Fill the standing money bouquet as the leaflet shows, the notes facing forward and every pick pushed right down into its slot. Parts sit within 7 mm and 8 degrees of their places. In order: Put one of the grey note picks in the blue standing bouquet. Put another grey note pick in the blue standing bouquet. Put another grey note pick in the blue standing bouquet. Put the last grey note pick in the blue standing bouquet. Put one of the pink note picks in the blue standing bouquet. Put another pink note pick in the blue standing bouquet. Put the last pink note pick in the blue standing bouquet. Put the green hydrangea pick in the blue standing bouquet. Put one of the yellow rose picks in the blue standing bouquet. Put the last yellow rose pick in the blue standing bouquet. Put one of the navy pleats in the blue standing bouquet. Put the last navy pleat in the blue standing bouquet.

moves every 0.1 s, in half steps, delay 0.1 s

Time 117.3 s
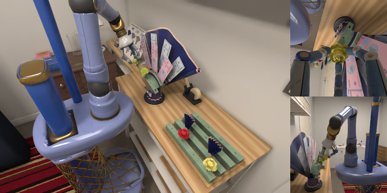C541 R482615473539590479586473544040t500471646i524514646m476514646e440527406

R515520521
R504512507
hold
hold
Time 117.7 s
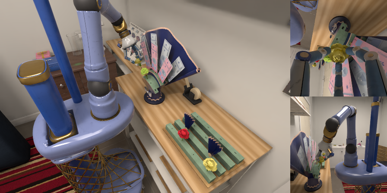C541 R485617477541589479585471544040t500471646i524514646m476514646e441527414

Ri488493495
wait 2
R494504498
hold
R496502499498500499500
hold
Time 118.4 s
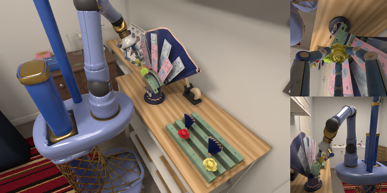C541 R485618477541589479585471544040t500471646i524514646m476514646e441527414

hold
R491504495502500501500
R489506493
R491508494
